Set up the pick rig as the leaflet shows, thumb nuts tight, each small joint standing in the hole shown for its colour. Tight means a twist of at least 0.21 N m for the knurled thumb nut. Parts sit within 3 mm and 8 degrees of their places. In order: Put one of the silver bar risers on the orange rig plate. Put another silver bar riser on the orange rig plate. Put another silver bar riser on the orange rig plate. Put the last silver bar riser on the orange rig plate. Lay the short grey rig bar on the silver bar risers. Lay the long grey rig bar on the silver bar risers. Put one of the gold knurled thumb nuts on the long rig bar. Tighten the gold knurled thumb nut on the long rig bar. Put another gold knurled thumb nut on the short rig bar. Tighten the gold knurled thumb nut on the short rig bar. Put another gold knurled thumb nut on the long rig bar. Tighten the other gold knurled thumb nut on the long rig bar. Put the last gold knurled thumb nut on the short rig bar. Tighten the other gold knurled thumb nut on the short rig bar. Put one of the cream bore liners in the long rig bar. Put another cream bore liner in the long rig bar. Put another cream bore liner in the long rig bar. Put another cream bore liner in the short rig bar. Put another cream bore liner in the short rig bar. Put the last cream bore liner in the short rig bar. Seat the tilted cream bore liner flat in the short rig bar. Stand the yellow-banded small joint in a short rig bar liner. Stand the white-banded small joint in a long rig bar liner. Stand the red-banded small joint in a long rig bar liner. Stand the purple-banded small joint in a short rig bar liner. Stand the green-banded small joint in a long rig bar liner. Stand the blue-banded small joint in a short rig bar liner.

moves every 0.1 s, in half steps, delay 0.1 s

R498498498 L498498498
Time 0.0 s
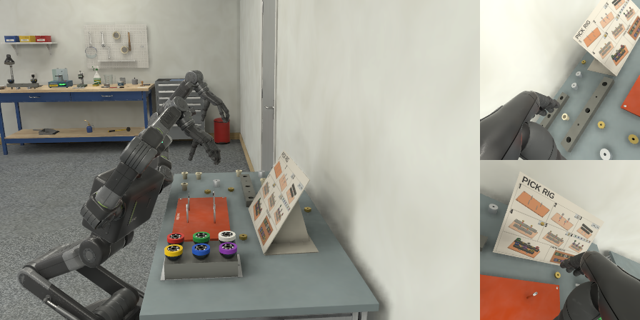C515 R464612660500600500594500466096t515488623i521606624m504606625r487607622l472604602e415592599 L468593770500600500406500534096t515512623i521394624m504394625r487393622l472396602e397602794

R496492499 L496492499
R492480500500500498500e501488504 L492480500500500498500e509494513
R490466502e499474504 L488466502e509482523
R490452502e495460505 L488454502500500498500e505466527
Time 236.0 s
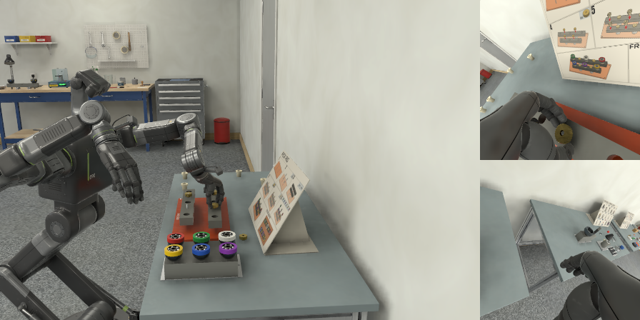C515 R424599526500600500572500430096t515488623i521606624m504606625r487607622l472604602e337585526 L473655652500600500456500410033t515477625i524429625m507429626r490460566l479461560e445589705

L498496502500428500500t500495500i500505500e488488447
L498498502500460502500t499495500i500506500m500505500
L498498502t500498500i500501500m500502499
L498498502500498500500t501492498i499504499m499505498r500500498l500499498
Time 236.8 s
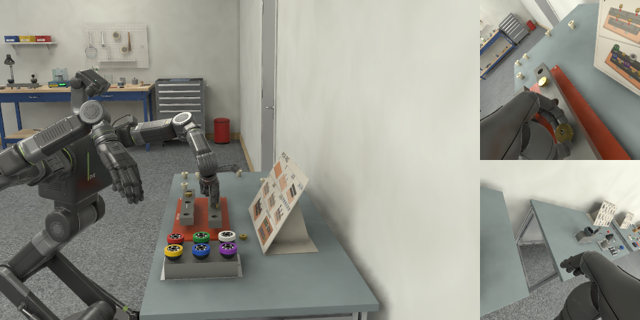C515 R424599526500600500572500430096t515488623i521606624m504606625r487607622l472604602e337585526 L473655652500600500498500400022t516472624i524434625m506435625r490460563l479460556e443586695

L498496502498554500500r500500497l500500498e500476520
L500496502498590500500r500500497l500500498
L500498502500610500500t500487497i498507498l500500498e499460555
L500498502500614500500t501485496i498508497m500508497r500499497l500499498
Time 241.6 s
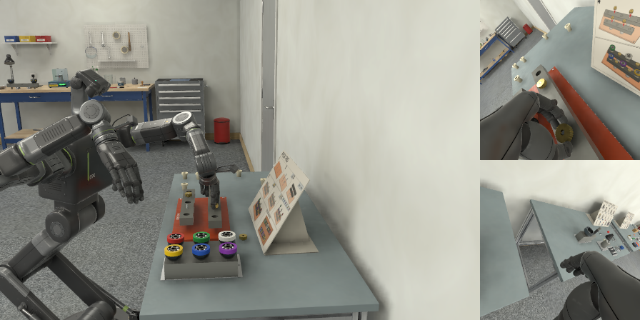C515 R424599526500600500572500430096t515488623i521606624m504606625r487607622l472604602e337585526 L473655652500600500489500401025t515474625i524434626m506434626r490460566l479461560e443585696

L500498502500600500500t501487496i499506498m500503498r500500498l500500498
L498498502500614500500t501482495i499509497m500505497r500500497
L498498502500614500500t500482495i499509497m500507497l501500497
L498496502500614500500r500500497e497476586
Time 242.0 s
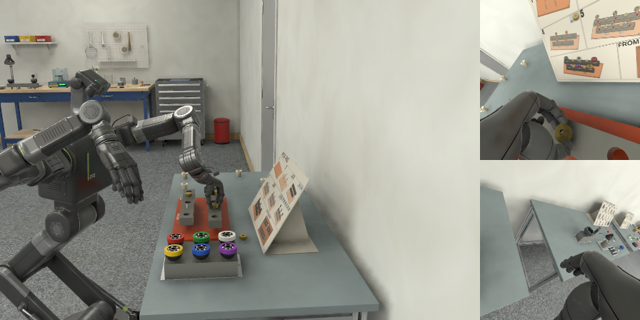C515 R424599526500600501572500430096t515488623i521606624m504606625r487607622l472604602e337585526 L473655652500600500431500428022t516471624i524434625m506434625r490460564l479461558e443581705

L500496502500616500500r500500497l501499497
L500496502498616500500e490494602
L498496502498614500500r500500497l500500498
L498496502498612500500i499508498l500500498e482506593
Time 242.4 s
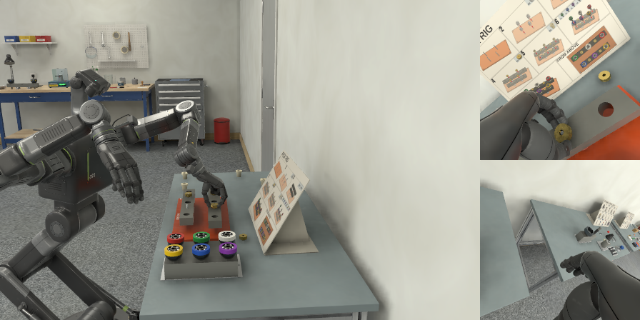C515 R424599526500600500572500430096t515488623i521606624m504606625r487607622l472604602e337585526 L473655652499600500401499513022t515471624i524434625m506434624r490460560l479460555e442579729

L498496502498606498500r500499497l500500498
L498496502498594498500
L500498500498578500500m500507498l500499498
L500496500500570500500t502484496i498509498r499499498
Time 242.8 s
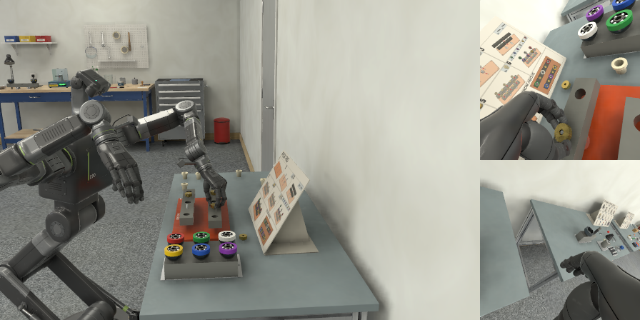C515 R424599526500600500572500430096t515488623i521606624m504606625r487607622l472604602e337585526 L473656652500600501426499567022t514471624i524434625m506434624r490459558l479460553e439580741

L500496500500568500500
L500496500498566500500e505552517
L500496500498566500500t502483495r500498499l500499499e509578516
L498496500498570500500e513590504
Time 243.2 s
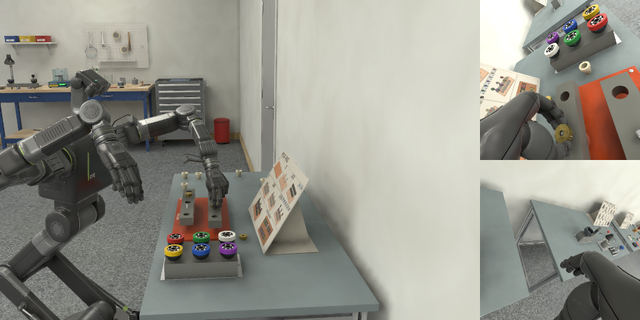C515 R424598526500600500572500430096t515488623i521606624m504606625r487607622l472604602e337585526 L473655652499600501465499594022t515472625i523435625m506435625r490458556l478459551e439586745

L498496500500580498500e515594485
L498496500500588500500
L498498500500584500500
L498496500500570500500
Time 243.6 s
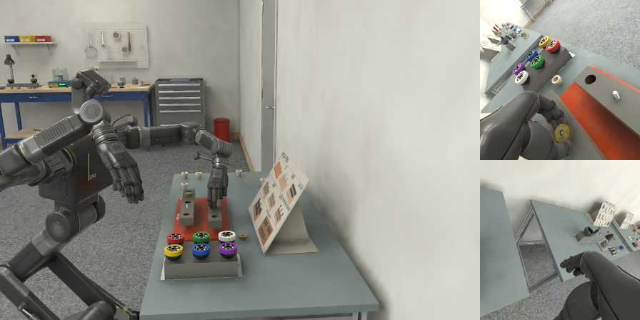C515 R424598526500600500572500430096t515488623i521606624m504606625r487607622l472604602e337585526 L474655652500600501521500598022t515472625i523435625m506435625r490457556l478458550e442603742

L496496501500544500500t499482495m500505498
L496496501500520500500
hold
hold
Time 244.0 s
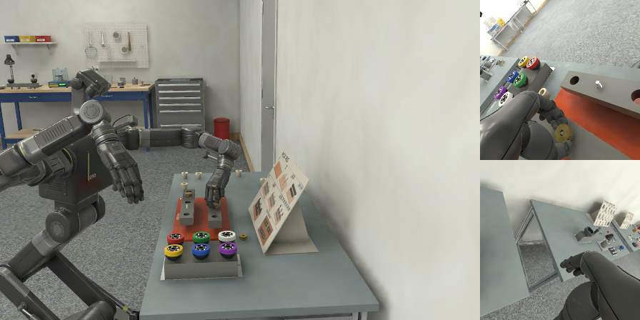C515 R424598526500600500572500430096t515488623i521606624m504606625r487607622l472604602e337585526 L474655652500600500546500589022t514472625i523435625m506435625r490457556l478458550e444606735

L498496498500488500500t500484495i499507498
L498498498500474500500t500493498i500503499m500502499
L498498500502446500500t501500500i500499500m500499500
L498496500502420500500t501501500e482470553
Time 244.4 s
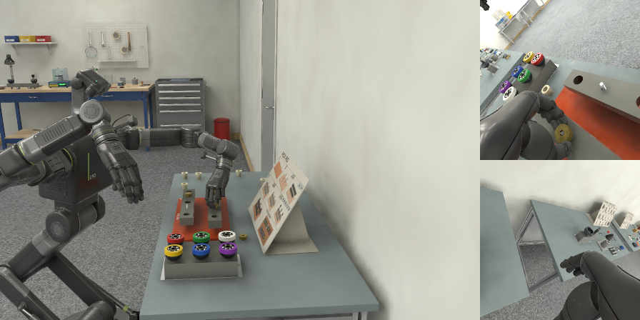C515 R424598526500600500572500430096t515488623i521606624m504606625r487607622l472604602e337585526 L474656652500600500534500594023t514473625i524435625m506435625r490457556l478458550e443606738

L498496500500410500500t501501500i499498500m500498500
L496498503498418500500t501501500i500498500m500497500e484456534
L496500503500422500500t501502500i500496500m500496500
L498498502500426500500t501503500i500496500m500498500
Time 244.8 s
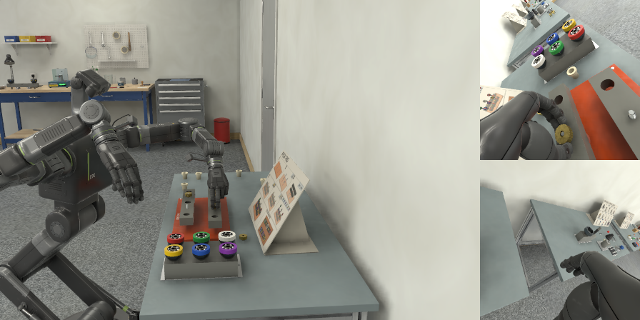C515 R424598526500600500572500430096t515488623i521606624m504606625r487607622l472604602e337585526 L474655652500600500469500595029t514475625i524432625m506431625r490457556l478458550e439597747

L496500501500426500500m500499500r500502502l500501502e500492500
L498498500500426500500t500501500r500501504l500501503
L500498502500418500500r500502507l501502506
L500496502500410500500m500499501l501501503
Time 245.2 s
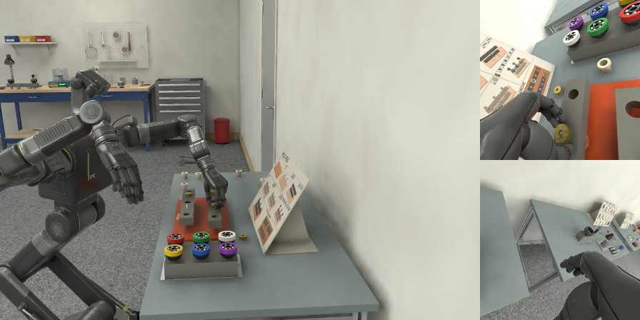C515 R424599526500600500572500430096t515488623i521606624m504606625r487607622l472604602e337585526 L473656652499600500429499571033t515478625i523429625m506430625r490458558l478459553e440596747

L498498500500400500500r500500504
L498498500500392500500m500499500r500500502l500500502
L498498500502386500500r500500502e525496399
L498498502502384500500r500500502
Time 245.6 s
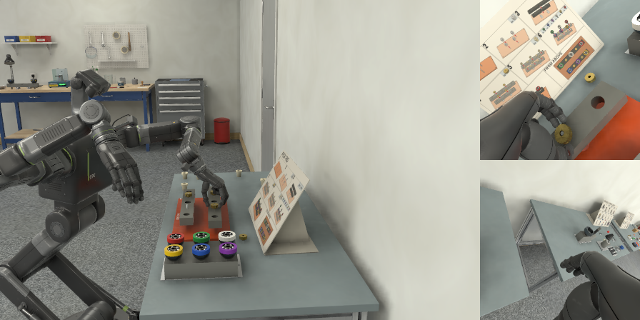C515 R424599526500600500572500430096t515488623i521606624m504606625r487607622l472604602e337585526 L473655652499600499400499506034t515478625i523429625m506429625r490459564l478460556e444596735

L498498502502384500500r500500502l500500502e513498391
L496500503502384502500r500501501e503474391
L496498503502382502500r500501501e492450389
L497496505502384502500e486458401
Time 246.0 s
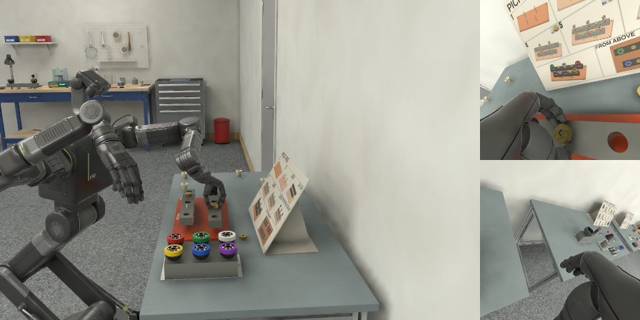C515 R424598526500600500572500430096t515488623i521606624m504606625r487607622l472604602e337585526 L474656652500600499436499424034t515478625i523429625m506429625r490460566l478460559e446591709

L499496504502388502500t500495500i500503500m500503500l501501501e485476413
L498498502500408502500t500493500i500505500m500504500e487488433
L498498502500440500500m500504500e489488455
L498496502500480500500t500495500i500505500m500504500
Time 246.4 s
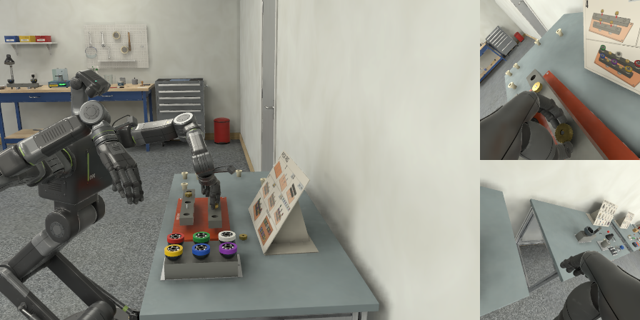C515 R424599526500600500572500430096t515488623i521606624m504606625r487607622l472604602e337585526 L473655652500600500495500400026t514473625i523432626m506432625r490460566l479461560e443587696

L498496502500518500500t501499499i501500500m500505500
L498498502500564500500t502491498i500504499m500503499r500500499
L498498502500598500500t502480494i499510497m500507497r500500497l500500498
L498498502500612500500t502472490i498514496m500510495
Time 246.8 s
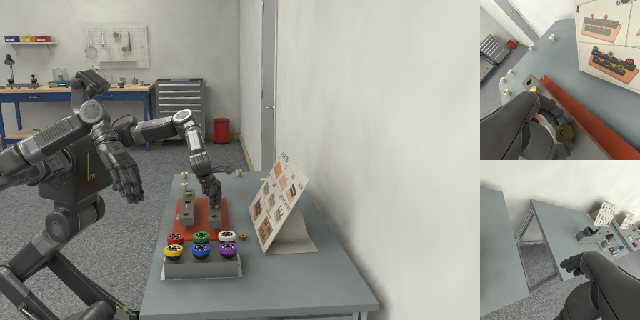C515 R424599526500600500572500430096t515488623i521606624m504606625r487607622l472604602e337585526 L473655652500600500459500409023t516471625i524434625m506434625r490460565l479461559e443583700

L501498504498616500500r500500497l501500497
L501496504498616500500t501475491m500511496r500500497l501499497e498476590
L500496502500614500500m500510496r500500497
L500496502500616498500t501476492r500500497l500500498e489488598
